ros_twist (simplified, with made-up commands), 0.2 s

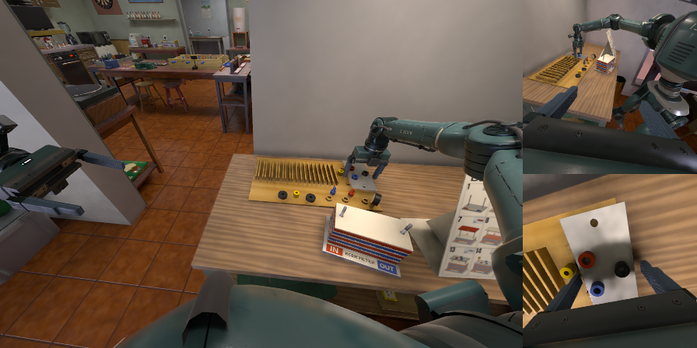R 536 -519 32, 0 0 -100, -33 -94 0, 104. L 416 246 259, -23 -93 -29, -97 25 -2, 110. Base. Camera 111 -18 504, 73 -16 -67, -21 -98 0

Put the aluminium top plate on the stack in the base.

right_twist: {linear: {x: 0.001, y: -0.001, z: -0.008}, angular: {x: 0.00, y: 0.00, z: 0.00}}
right_gripper: {position: 0.104}
left_twist: {linear: {x: 0.000, y: 0.000, z: 0.000}, angular: {x: 0.00, y: 0.00, z: 0.00}}
left_gripper: {position: 0.110}
cmd_vel: {linear: {x: 0.000, y: 0.000}, angular: {z: 0.00}}
